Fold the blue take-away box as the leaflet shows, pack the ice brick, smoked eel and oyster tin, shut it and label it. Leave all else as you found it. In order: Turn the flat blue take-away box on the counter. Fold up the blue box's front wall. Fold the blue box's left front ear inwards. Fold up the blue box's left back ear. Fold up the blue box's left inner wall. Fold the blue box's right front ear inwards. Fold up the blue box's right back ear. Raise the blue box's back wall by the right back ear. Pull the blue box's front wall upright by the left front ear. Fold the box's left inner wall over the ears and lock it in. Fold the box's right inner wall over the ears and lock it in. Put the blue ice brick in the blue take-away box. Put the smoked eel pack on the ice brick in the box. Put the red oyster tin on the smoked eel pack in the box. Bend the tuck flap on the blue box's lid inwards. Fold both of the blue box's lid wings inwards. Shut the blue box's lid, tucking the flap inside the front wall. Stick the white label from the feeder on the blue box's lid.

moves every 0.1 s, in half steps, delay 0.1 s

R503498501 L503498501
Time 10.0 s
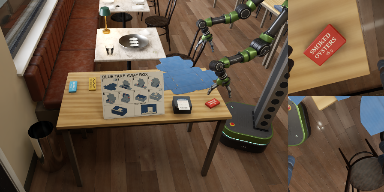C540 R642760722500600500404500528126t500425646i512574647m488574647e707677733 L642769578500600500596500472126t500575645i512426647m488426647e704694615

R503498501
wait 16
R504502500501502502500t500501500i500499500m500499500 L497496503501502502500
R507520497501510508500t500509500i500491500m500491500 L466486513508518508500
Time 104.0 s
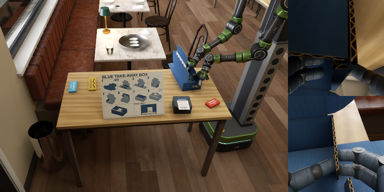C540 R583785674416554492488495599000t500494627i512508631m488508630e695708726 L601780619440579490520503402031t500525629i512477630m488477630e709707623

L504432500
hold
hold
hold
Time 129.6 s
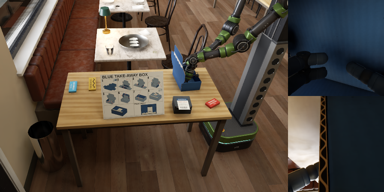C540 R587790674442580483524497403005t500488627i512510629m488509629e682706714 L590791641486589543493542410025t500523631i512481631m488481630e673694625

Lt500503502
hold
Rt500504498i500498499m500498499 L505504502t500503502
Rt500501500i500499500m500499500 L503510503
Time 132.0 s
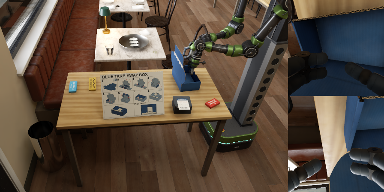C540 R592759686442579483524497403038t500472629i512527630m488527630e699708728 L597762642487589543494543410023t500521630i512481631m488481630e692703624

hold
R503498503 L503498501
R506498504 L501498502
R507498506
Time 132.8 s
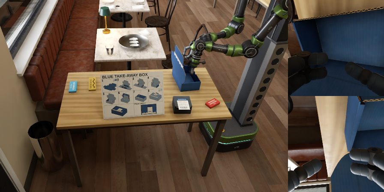C540 R593759686441579483524497403038t500472629i512527630m488527630e700708728 L597762642487589543494543410023t500521630i512481631m488481630e692703624

hold
Lt500501501i500499501m500499501
Lt500510509i500490509m500490509
Lt500529517i500471517m500471517
Lt500542515i500455515m500455515
Lt500542507i500460507m500460508
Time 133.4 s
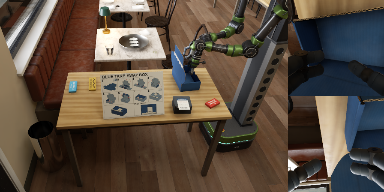C540 R593759686441579483524497403038t500472629i512527630m488527630e700708728 L597762643487589543494543410045t500532639i512470640m488470640e692703624

Li500476500
Li500487498m500487498
Lt500505499
Lm500496499
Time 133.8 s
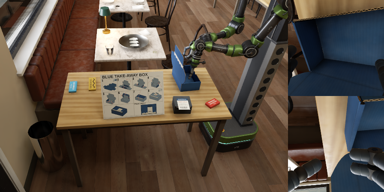C540 R593759686441579483524497403038t500472629i512527630m488527630e700708728 L597762643487589543494543410126t500573646i512430648m488430648e692703624

Rt500499502i500502502m500501502
Rt500490509i500510509m500509508
Rt500474516i500526516m500525516
Rt500464515i500538514m500538514
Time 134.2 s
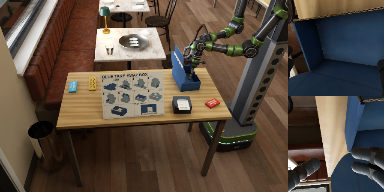C540 R593759686441579483524497403050t500466635i512533636m488533636e700708728 L597762643487589543494543410126t500575646i512426647m488426647e692703624

Rt500465508i500532508m500532508
hold
Rt500489498i500510499m500511499
Rm500506499
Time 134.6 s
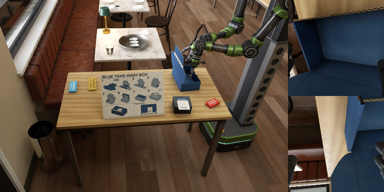C540 R593759686441579483524497403125t500427647i512570648m488569647e700708728 L597762643487589543494543410126t500575646i512426647m488426647e692703624

hold
R513492485t500506500i500494500m500493500 L506494484496500500500t500493500i500507500m500507500
R545478452t500513500i500488500m500488500 L516478441488500497500t500488500i500512500m500512500
R569468424492504501500t500512500i500489500m500489500 L527466397477500493500i500511500m500511500
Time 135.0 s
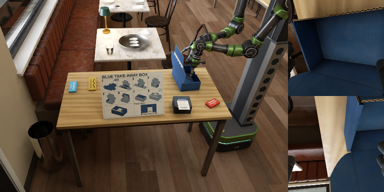C540 R593759685441579483524497403124t500428646i512569647m488569647e700708728 L597761641487590542494541409124t500571646i512430647m488430647e692703624

R577466416475514507500t500511499i500490499m500489499 L535460365472498491500t500490499i500510499m500510499
R566476427453528512500t500511500i500490500m500489500 L539468354469498489500t500489499i500511499m500511499
R548486446428544516500t500503500i500499500m500499500 L539482350469500489500t500498500i500501500m500501500
R535492461413556516500t500512501i500492501m500492501 L539496350469500489500t500488501i500509501m500509501
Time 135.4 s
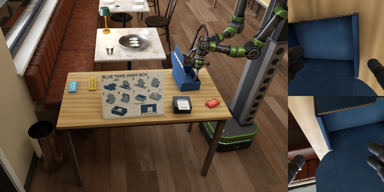C540 R604754672436573477515482403095t500444645i512556647m488555647e702708730 L602756619491596528496528404095t500557645i512445646m488444646e694704621

R528496468403564514500t500504500i500496500m500495500 L537510351469500489500t500498500i500501500m500501500
R523498468402570510500i500497500m500496500 L538522352467500490500t500488500i500510500m500510500
R520500467404574505500t500502500i500499500 L540530352467500490500t500501499i500500499m500500499
R519500463408576499500t500513500i500492500m500492500 L537528370470500491500
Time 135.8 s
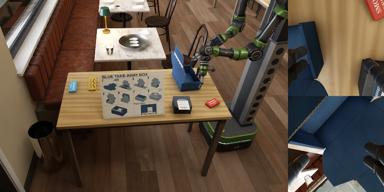C540 R608753666420552470486435426086t500449646i512552647m488551647e706708735 L608758594497599511497511401083t500550646i512450647m488450647e696704617

R516502462410578494500t500501500i500500499m500500499 L525518413m500498500
R514504461412580488500t500496499i500500499 Li500499500
R510504463416584482500m500503500
R507506462417584475500t500496500i500501500 L502500499497500499500
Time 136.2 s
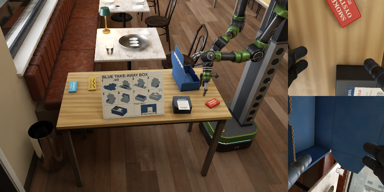C540 R610753659410542485461410480082t500451646i512550647m488550646e704708735 L612761580500600501497501400088t500553645i512448646m488448647e697705615

R505506463421584469500
R505506461423584464500
R502506460427584458500
R500506461429584453500
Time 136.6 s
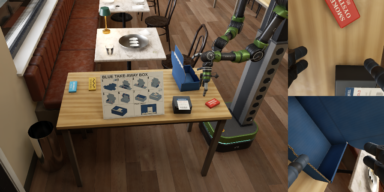C540 R611755653417555506452423541085t500448646i512551647m488550647e700708729 L612761579500600500497500400088t500553645i512448646m488448647e697705615

R499506463433584446500
R497506464435582441500
R496506467439580435500
R494506467441578430500
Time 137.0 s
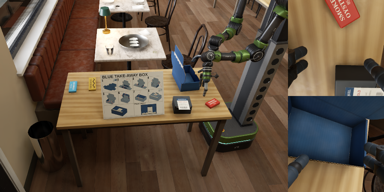C540 R611756647443581514466461586085t500448646i512551647m488550647e694708721 L612761579500600500497500400088t500553645i512448646m488448647e697705615

R494508467445576424500
R494506472452566431500
R496502482468542453500
hold
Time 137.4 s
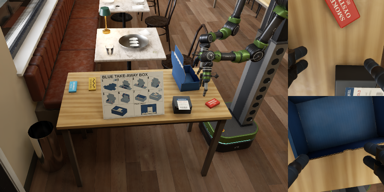C540 R611758641484599501498498600085t500448646i512551647m488550647e686706715 L612761579500600500497500400088t500553645i512448646m488448647e697705615

hold
hold
hold
hold
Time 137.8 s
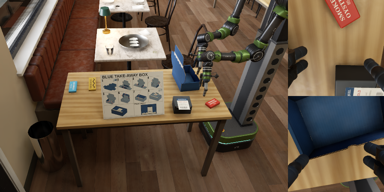C540 R611758641490599498503503600085t500448646i512551647m488550647e684706715 L612761580500600500497500400088t500553645i512448646m488448647e697705615

hold
R501500502 L499498503
R499500503 L499498503
L499498503
hold
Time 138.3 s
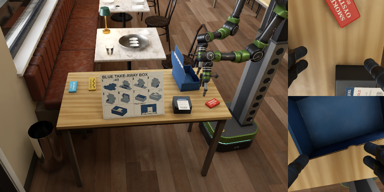C540 R611758641490599498503502600085t500448646i512551647m488550647e684706715 L612761580500600500497500400088t500553645i512448646m488448647e697705615

hold
hold
B500502499
B500506499
B500511499
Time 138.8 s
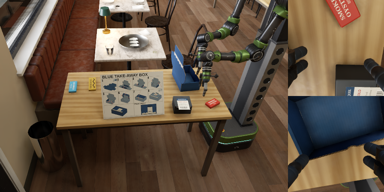C540 R610759641490599498503503600085t500448646i512551647m488550647e684706715 L611761580500600500497500400088t500553645i512448646m488448647e697704614

B501516499
B501522498
B501527497
B501532497
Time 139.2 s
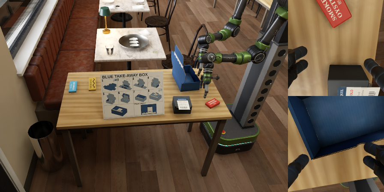C540 R612759634490599498503503600085t500448646i512551647m488550647e685706708 L612761573500600500496500400088t500553645i512448646m488448647e698704608

B501536497
B501541496
B502545496
B502549496
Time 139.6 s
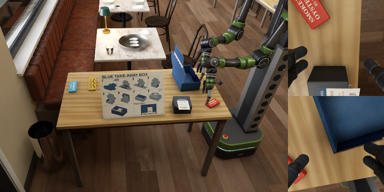C540 R614758620490599498504503600085t500448646i512551647m488550647e688706694 L614761558500600500495500400088t500553645i512448646m488448647e700704594

B502552495
B502555494
B502559494
B502562495
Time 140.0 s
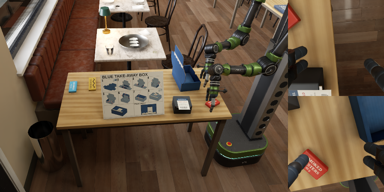C540 R617759599490599498506503600085t500448646i512551647m488550647e692706673 L616761538500600500494500400088t500553645i512448646m488448647e702704573

B502564495
B503566494
B503568493
B503570493
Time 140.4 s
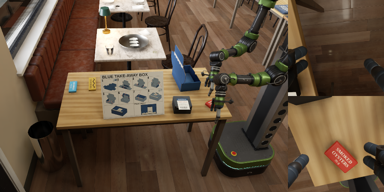C540 R621758574490599498507503600085t500448646i512551647m488550647e696706647 L618761513500600500492500400088t500553645i512448646m488448647e705704547

B502570494
B502571494
B503571494
B503571493
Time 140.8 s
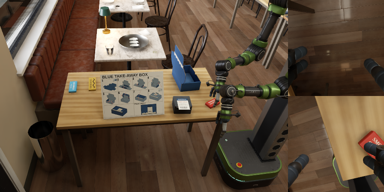C540 R624759546490599498509503600085t500448646i512551647m488550647e701706619 L620761485500600500490500400088t500553645i512448646m488448647e708704518

B503570493
B502569493
B503568494
B503567494
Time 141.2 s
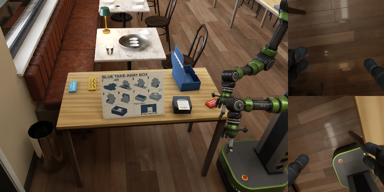C540 R626759519490599499511502599085t500448646i512551647m488550647e705706590 L622761458500600500488500401088t500553645i512448646m488448647e710704489

B503565494
B502562494
B502559495
B502556495
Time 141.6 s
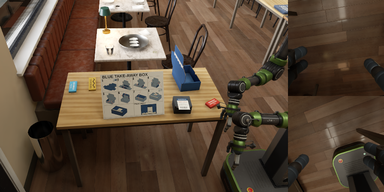C540 R628759494490599499513502599085t500448646i512551647m488550647e708706563 L622761433500600500487500401088t500553645i512448646m488448647e711704462

B502552495
B501548496
B501545496
B501541496
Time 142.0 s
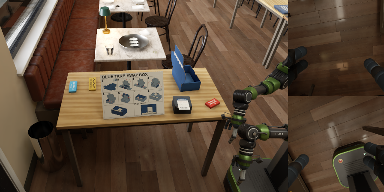C540 R629759474490599499514502599085t500448646i512551647m488550647e710706541 L623761413500600500485500401088t500553645i512448646m488448647e712704440

B502536496
B501532497
B501527498
B501522498
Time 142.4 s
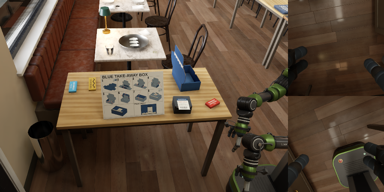C540 R630759460490599499515502599085t500448646i512551647m488550647e712706526 L623761399500600500484500401088t500553645i512448646m488448647e712704425

B501517499
B500512499
B500506499
hold
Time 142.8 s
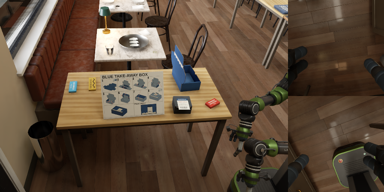C540 R630759454490599499516502599085t500448646i512551647m488550647e712706518 L623761393500600500484500401088t500553645i512448646m488448647e712704417

hold
hold
hold
hold
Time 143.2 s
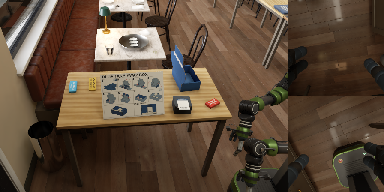C540 R630759455490599499516503599085t500448646i512551647m488550647e712706518 L623761394500600500484500401088t500553645i512448646m488448647e712704417

hold
B502500499
B505501498
B509502497
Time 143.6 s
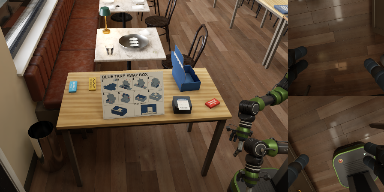C540 R630758454490599499516502599085t500448646i512551647m488550647e712706518 L623761393500600500484500401088t500553645i512448646m488448647e712704417

B513503496
B518504495
B522505494
B525506493
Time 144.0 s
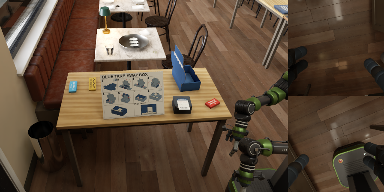C540 R624758454490599499517503598085t500448646i512551647m488550647e707706517 L615761394500600500482500402088t500553645i512448646m488448647e706704416

B528506492
B532507490
B536508489
B539509488
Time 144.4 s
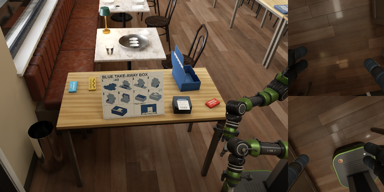C540 R611758454490599500520503598085t500448646i512551647m488550647e697706514 L601761393500600500480500402088t500553645i512448646m488448647e693704413

B542509488
B545510487
B548510486
B551511485
